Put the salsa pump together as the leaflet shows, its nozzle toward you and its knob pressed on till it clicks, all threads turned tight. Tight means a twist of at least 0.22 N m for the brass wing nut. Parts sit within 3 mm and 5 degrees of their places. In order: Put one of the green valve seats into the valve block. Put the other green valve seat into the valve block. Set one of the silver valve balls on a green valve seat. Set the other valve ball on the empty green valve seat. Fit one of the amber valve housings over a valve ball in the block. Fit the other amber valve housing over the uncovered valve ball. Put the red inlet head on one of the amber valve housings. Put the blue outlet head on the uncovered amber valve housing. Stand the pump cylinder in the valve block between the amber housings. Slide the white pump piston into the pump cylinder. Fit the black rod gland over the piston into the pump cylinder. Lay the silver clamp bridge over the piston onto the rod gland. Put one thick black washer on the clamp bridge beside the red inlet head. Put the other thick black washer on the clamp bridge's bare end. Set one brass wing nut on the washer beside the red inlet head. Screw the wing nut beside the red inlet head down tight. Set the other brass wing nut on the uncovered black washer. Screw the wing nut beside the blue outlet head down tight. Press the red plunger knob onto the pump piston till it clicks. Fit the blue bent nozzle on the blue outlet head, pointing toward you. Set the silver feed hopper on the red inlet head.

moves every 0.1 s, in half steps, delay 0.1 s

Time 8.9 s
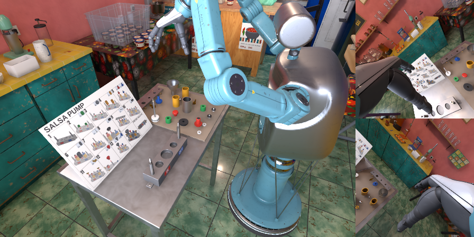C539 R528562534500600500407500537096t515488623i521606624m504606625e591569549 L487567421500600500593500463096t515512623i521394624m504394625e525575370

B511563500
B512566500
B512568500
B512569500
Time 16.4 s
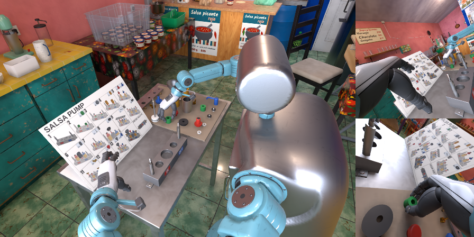C539 R482672463500600500407500463027t515526624i521567625m504568625e572617493 L449637354509577564540556427096t515512623i521394624m504394625e492621246

Rt502518495i499489497m501495498
Rt501515496
Rt501515496i500488497m500494499
Rt501516496i500487497
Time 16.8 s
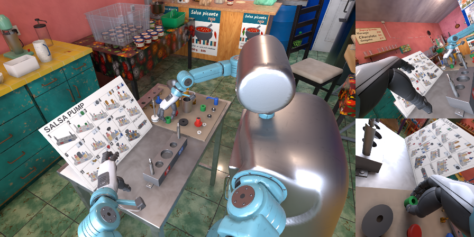C539 R482672463500600500407500463024t515528624i521566625m504567625e572617493 L449637354509577564540556427096t515512623i521394624m504394625e492621246

R500496500
R499480494
R498462482500502500500
R494454448500508500500
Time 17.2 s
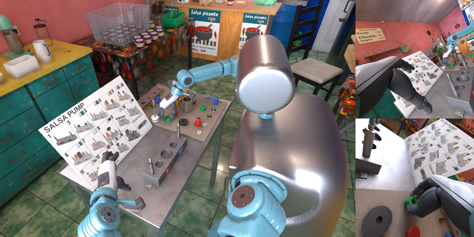C539 R482668461500600500407500464023t515528624i522566625m504567625e572616493 L449637354509577564540556427096t515512623i521394624m504394625e492621246

R493456418500514500500
R491464399500516500500
R490472394500518500500e437488486
R488478393500518500500e424488480
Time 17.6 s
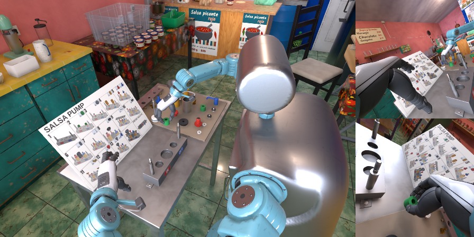C539 R480661442500600500403500474023t515528624i522566625m504567625e562614491 L449637354509577563540556427096t515512623i521394624m504394625e492621246

R490484391500518500500e414492473
R490486391500518500500e407496463
R490484391499518502500e403494451
R491484390497518501500e401492440
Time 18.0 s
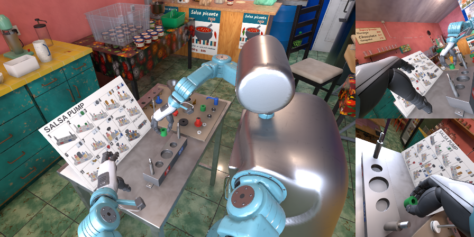C539 R478657419500600501401500487023t515528624i522566625m504567625e543613483 L449637354509577563540556427096t515512623i521394624m504394625e492621246

R491488390498518499500e400490427
R490492391500518500500e403492415
R490500394500516500500e412496409
R492514409500514500500e431506417 Le501494498
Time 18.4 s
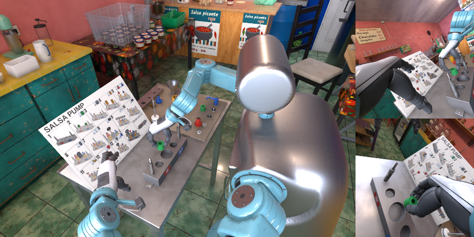C539 R476656396500600500400500500023t515528624i522566625m504567625e523611466 L449637354509577563540556427096t515512623i521394624m504394625e492621247

R494528431499512502500e453514434
R497530462
R500526486
R500516500500500500500
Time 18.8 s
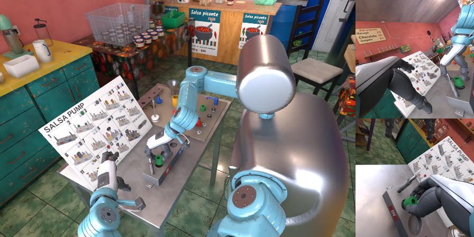C539 R475661386499600500400499505023t515528624i522566625m504567625e516614457 L449637354509577564540556427096t515512623i521394624m504394625e492621246

hold
R500500500
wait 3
R497502501
R497504501
